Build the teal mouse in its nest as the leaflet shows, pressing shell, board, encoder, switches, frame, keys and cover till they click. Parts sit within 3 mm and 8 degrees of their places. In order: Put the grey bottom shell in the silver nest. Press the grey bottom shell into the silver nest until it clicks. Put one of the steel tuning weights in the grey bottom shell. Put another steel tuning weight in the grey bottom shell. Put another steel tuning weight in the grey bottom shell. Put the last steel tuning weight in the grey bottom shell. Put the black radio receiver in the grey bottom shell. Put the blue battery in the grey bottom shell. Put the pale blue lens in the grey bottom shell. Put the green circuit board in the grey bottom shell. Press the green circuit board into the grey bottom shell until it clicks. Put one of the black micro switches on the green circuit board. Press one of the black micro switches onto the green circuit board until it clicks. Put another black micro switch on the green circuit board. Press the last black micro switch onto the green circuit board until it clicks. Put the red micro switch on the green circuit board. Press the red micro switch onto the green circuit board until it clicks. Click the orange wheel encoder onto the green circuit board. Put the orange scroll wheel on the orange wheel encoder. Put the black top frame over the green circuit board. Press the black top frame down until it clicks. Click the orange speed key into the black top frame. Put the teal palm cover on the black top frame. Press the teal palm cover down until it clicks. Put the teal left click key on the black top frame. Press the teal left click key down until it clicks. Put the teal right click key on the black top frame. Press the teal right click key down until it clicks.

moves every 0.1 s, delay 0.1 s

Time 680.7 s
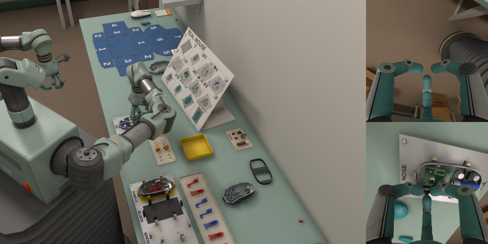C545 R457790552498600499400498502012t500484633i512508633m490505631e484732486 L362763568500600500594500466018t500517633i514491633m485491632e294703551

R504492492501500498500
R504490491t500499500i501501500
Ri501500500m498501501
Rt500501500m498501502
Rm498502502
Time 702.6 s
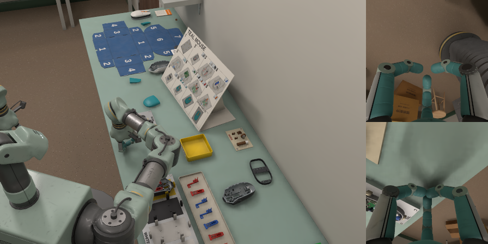C545 R444793508502599513408507462003t500490633i505503632m490506633e489732447 L343763487500600500600500497018t500517633i514491633m485491632e284703449

hold
R500500499498500500500
R500502500495500500500
R500504500
R500504499
R501504498499500500500
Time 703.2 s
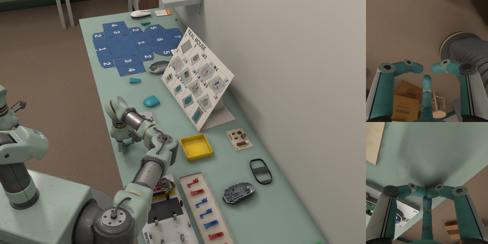C545 R444794508502600509408505462003t500490633i505503632m490506633e487732448 L343763487500600500600500497018t500517633i514491633m485491632e284703449

R501503498
hold
R501501499
hold
hold
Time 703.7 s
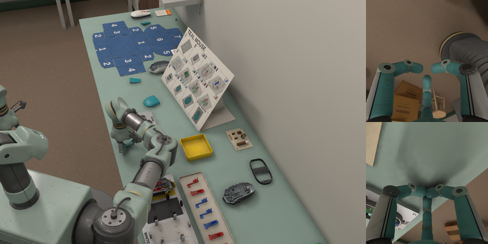C545 R444795508502600508408505462003t500490633i505503631m490506633e487733448 L343763487500600500600500497018t500517633i514491633m485491632e284703449

Rt500503499m502496498
Rt500501499i500500499m501498499
Rt500499500i501500500m499500500
Rt500498500i502501500m498501500
Rt500496500i503502500m497502500
Rt500495500i504503500m496503500
R500498498t500494500i508505501m495503500
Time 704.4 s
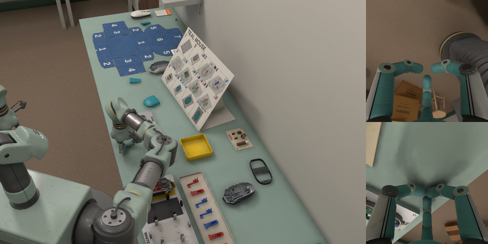C545 R444796508502600508408505462008t500487633i507504631m488507633e487733448 L343763487500600500600500497018t500517633i514491633m485491632e284703449

Ri508504501
Rm498501500
hold
hold
R501495499
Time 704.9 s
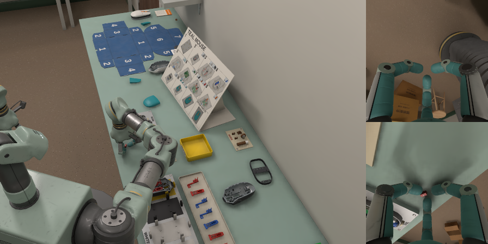C545 R444796508502600508408505462021t500482633i516509632m484510633e487733448 L343763487500600500600500497018t500517633i514491633m485491632e284703449

R501491498
R500482498500499500500
R500474498500498500500
R498469500499492500500
R496468501498484501500
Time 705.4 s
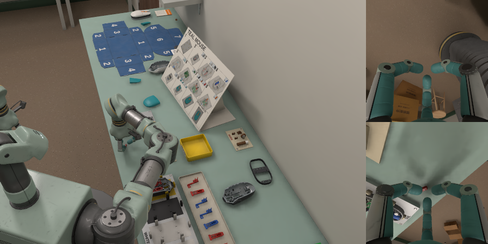C545 R444790508502600508408505461021t500481633i516509632m484510633e487730448 L343763487500600500600500497018t500517633i514491633m485491632e284703449

R492473502496473500500
R489481502495464500500
R488489502494462499500
R489494502495465499500
R493497502497475500500
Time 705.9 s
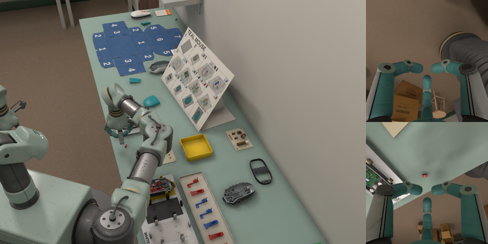C545 R440782509500600502432502427021t500481633i516509632m484510633e484721451 L343763487500600500600500497018t500517633i514491633m485491632e284703449

R496500500498485500500
R499503499499493500500
R500505498
hold
R500502498
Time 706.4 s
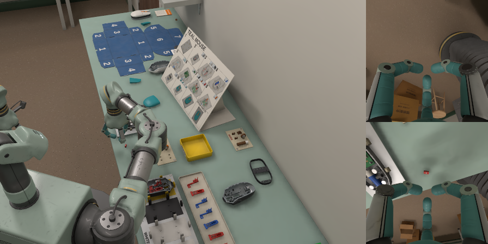C545 R439783510500600500446500416021t500481633i516509632m484510633e479720452 L343763487500600500600500497018t500517633i514491633m485491632e284703449

hold
hold
hold
R503501499501502500500
R505503499501503500500
R509507500501506500500
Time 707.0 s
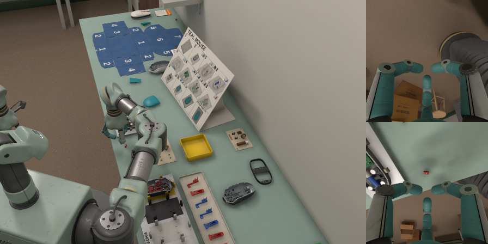C545 R439784510500600500445500417021t500481633i516509632m484510633e479721452 L343763487500600500600500497018t500517633i514491633m485491632e284703449

R511511500500508500500
R510516500500507500500
R506520500
R503520499500502500500
R501518498
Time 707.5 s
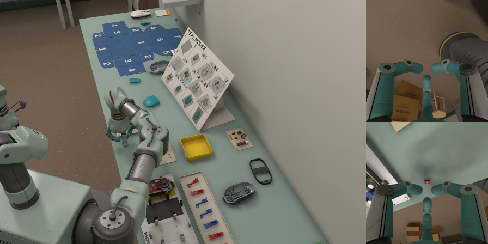C545 R442790511500600500439500421021t500481633i516509632m484510633e480724451 L343763487500600500600500497018t500517633i514491633m485491632e284703449

R501513498
R501509498
hold
hold
hold
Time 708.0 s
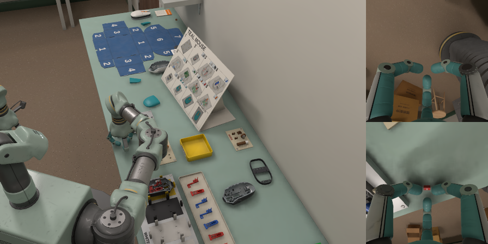C545 R442795510500600500438500421021t500481633i516509632m484510633e479728451 L343763487500600500600500497018t500517633i514491633m485491632e284703449

hold
Rt500506500i496498501m504497500
hold
Rt500505500i496498500m504497500
Rt500501499i498499498m502499499
Rt500502497i496497496m503498497
hold
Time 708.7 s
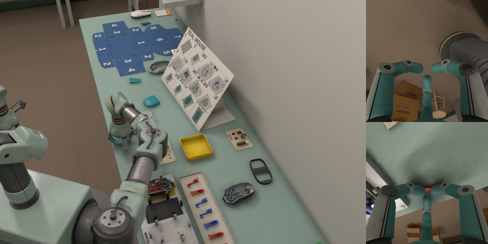C545 R442795511500600500438500421013t500486633i513509633m488507632e479728451 L343763487500600500600500497018t500517633i514491633m485491632e284703449

R500497499t500504498i496496497m503498498
R500493498i497495498
R501485497501501500500
R503475495501503500500e507491500
R508466489500510501500
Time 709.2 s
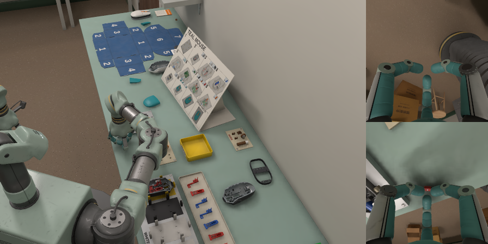C545 R442793510501600500438501422010t500486633i512509633m492505630e481726451 L343763487500600500600500497018t500517633i514491633m485491632e284703449

R514458480500520501500
R524457468500533501500
R532461456500545500500
R537472450500552500500
R537482450499551500500
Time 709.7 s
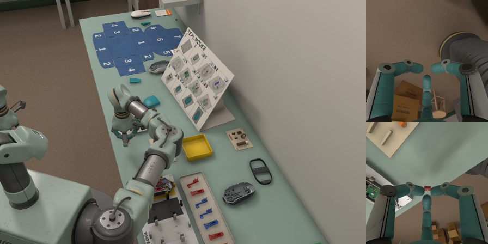C545 R450778500500600501413500451010t500486633i512509633m492505630e499720445 L343763487500600500600500497018t500517633i514491633m485491632e284703449

R531491457499544501500
R523496469499532501500
R514498480499520500500
R507499490500510500500
hold
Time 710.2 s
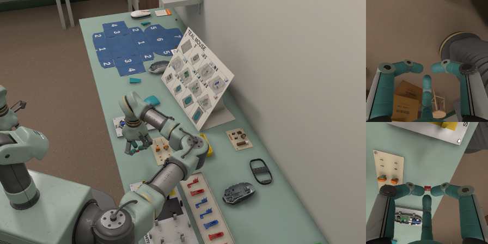C545 R460774486500600501400500500010t500486633i512509633m492505630e512723438 L343763487500600500600500497018t500517633i514491633m485491632e284703449

Ri498494497
hold
hold
B502502500
B509507500
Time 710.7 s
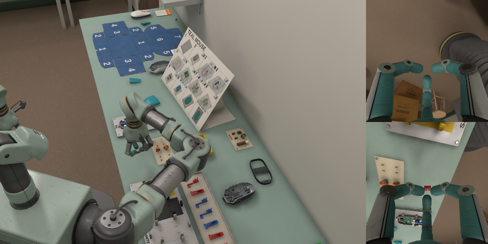C545 R460774485500600501400500502010t500486633i513508633m492505630e512724438 L343763487500600500600500497018t500517633i514491633m485491632e284703449

B520514499
R499500502 B530521499
B539528498
B546533498
B550536498
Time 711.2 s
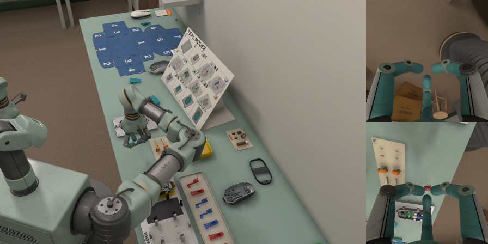C545 R457774499499600501400499502011t500486633i514508633m492505630e508724451 L340763501500600501600500497018t500517633i514491633m485491632e280703464

B551536499
B550536498
B548534498
B543531498
B537526499
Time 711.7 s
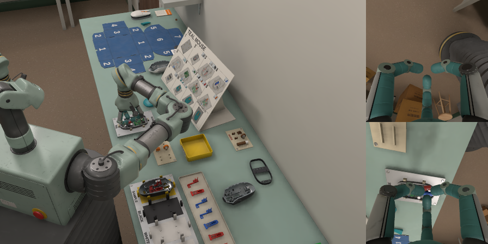C545 R447774532500600501400500503011t500486633i514508633m492505630e497723486 L329763536500600500600500496018t500517633i514491633m485491632e269703500

B528520499
B518513499
hold
hold
hold
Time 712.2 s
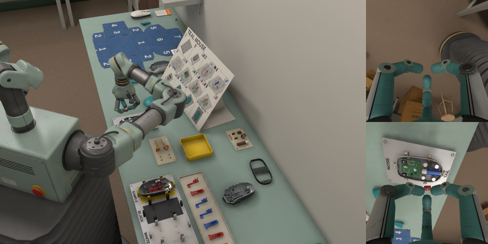C545 R443775545500600500400500504011t500486633i514508633m492505630e495723495 L326764549500600500600500496018t500517633i514491633m485491632e266703511

hold
hold
hold
hold
hold
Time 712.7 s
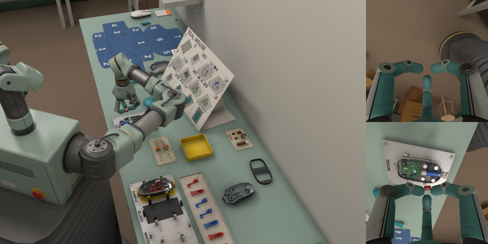C545 R443775545500600501400500503011t500486633i514508633m492505630e494723496 L326764548500600500600500496018t500517633i514491633m485491632e266703511

hold
hold
hold
hold
R506500498500501500500
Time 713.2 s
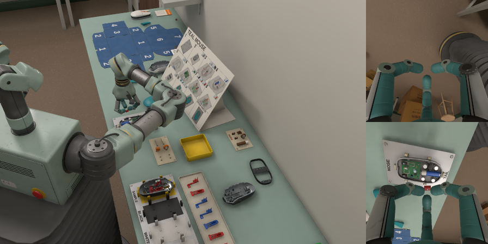C545 R443774544500600501400500503011t500486633i514508633m492505630e494723495 L326763548500600500600500496018t500517633i514491633m485491632e266703510

R512502497500503500500
R524508496500506500500
R532515495500508500500
R533522495499508500500
R526525496499507500500
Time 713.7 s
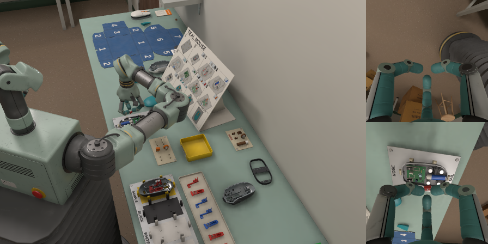C545 R449777543500600501400500509011t500486633i514508633m492505630e498725492 L326763548500600500600500496018t500517633i514491633m485491632e266703510

R516522497
R508516498
R503509499
hold
hold
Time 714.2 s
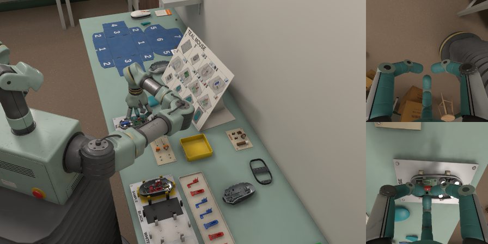C545 R456785543500600500401500515011t500486633i514508633m492505630e501730489 L326763548500600500600500496018t500517633i514491633m485491632e266703510

hold
hold
R500500498501501499500
R500502498503504498500
R500504497504506497500
R501505497504507496500
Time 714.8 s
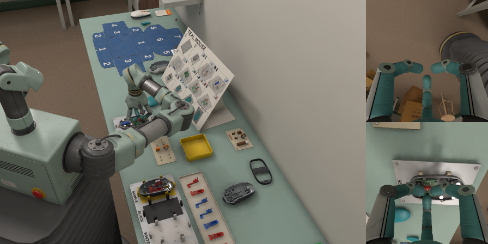C545 R456786543501600501401501517011t500486633i514508633m492505630e501731489 L326763548500600500600500496018t500517633i514491633m485491632e266703510

R501506497503506496500
R501506498
R500506499
hold
R500502499
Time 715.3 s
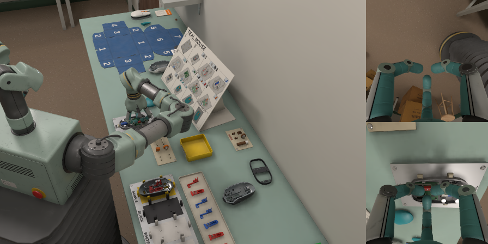C545 R456789542506600504403504523011t500486633i514508633m492505630e501733488 L326763548500600500600500496018t500517633i514491633m485491632e266703510

R500501500
R500501500
hold
R500500498
hold
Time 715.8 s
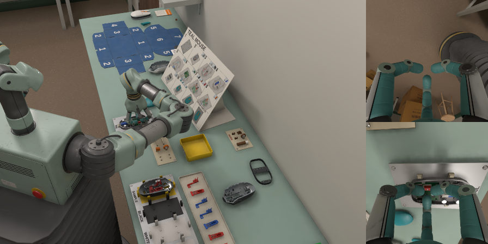C545 R456790543506600504403505523011t500486633i514508633m492505630e501733488 L326763548500600500600500496018t500517633i514491633m485491632e266703510

hold
Rt500502499i497496498
Rt500501499i499499499
Rt500499500i501500500m499500500
Rt500498500i502501500m498501500
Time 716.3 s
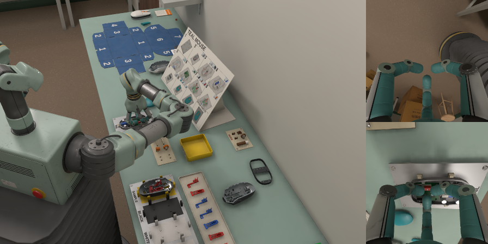C545 R456790543506600504403505523011t500486633i514508633m492505630e501733488 L326763548500600500600500496018t500517633i514491633m485491632e266703510

Rt500498500
hold
Rt500498501m499501500
R502495496498500503500
R503491493496500505500i499500500
